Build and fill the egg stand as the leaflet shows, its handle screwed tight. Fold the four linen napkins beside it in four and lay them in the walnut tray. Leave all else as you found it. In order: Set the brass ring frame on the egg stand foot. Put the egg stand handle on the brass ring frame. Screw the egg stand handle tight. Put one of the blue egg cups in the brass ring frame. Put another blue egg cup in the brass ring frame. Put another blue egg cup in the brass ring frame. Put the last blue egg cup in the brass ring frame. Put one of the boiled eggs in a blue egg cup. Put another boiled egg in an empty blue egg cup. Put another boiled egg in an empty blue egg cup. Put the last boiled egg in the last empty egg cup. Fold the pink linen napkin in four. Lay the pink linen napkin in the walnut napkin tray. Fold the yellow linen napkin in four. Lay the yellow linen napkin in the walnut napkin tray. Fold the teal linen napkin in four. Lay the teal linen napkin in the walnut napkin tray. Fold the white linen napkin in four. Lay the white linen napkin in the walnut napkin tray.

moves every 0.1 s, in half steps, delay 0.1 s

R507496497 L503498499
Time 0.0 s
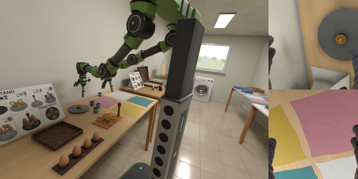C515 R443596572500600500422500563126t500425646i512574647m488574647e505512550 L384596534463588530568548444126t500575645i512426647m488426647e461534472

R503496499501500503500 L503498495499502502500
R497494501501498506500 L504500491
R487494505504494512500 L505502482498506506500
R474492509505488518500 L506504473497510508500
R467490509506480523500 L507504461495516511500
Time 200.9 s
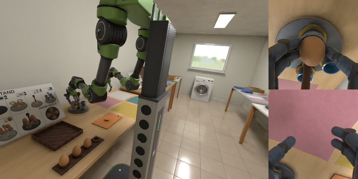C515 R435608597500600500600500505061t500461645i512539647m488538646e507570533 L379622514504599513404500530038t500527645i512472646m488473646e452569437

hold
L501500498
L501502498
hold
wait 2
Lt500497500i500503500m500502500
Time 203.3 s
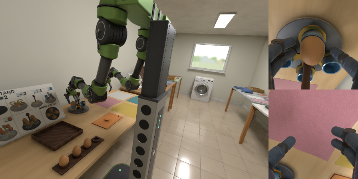C515 R435608597500600500600500505061t500461645i512539647m488538646e507570533 L379621514504599513405500530059t500539645i512462646m488463646e452569437

L510446471500496500500
L522454452500490500500
L535468437500484500500
L544482424500480500500
L548490419500476500500
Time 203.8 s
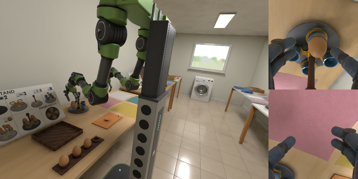C515 R435608597500600500600500505061t500461645i512539647m488538646e507570533 L382612507503599514403500525059t500539645i512462646m488463646e456571433

L550494418498476499500
L549494420498476499500
L549494420498476499500
L549496420500476500500
L550498418500474500500
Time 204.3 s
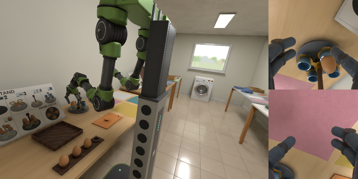C515 R435608597500600500600500505061t500461645i512539647m488538646e507570533 L391610490501599514400500508059t500539645i512462646m488463646e468574420

L552498419500472500500
L553500422498468499500
L550504425498466499500
L548508429498462499500
L547510430500460500500
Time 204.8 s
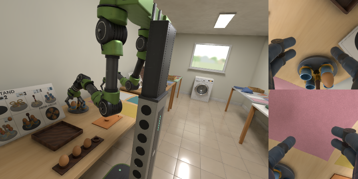C515 R435608597500600500600500505061t500461645i512539647m488538646e507570533 L402610473498599514401500486059t500539645i512462646m488463646e480574408

L547508430500460500500
L549508431500462500500
L549508431498462499500
L547508433498460499500
L546508432498460499500
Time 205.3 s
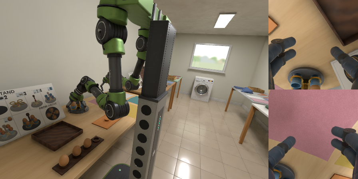C515 R435608597500600500600500505061t500461645i512539647m488538646e507570533 L411612459494599513409500459059t500539645i512462646m488463646e490571397

L546508432500460500500
L547508430500460500500
L549510431500460500500
L549510431498460499500
L547508433498462499500
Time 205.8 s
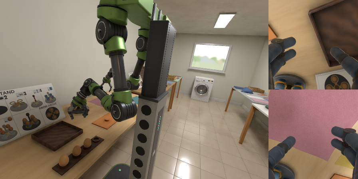C515 R435608597500600500600500505061t500461645i512539647m488538646e507570533 L421614444491599511425500434059t500539645i512462646m488463646e499567388

L546508432498462499500
L546508432500460500500
L546508432500460500500
L547508433500460500500
L549508431500460500500
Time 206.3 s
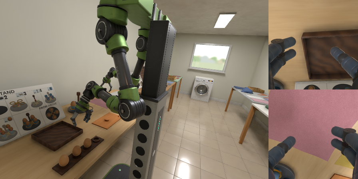C515 R435608597500600500600500505061t500461645i512539647m488538646e507570533 L430616430488599508447500415059t500539645i512462646m488463646e508561381

L549508431500460500500
L549510431498460499500
L547510433498462499500
L547514438498466499500
L546518442500472500500
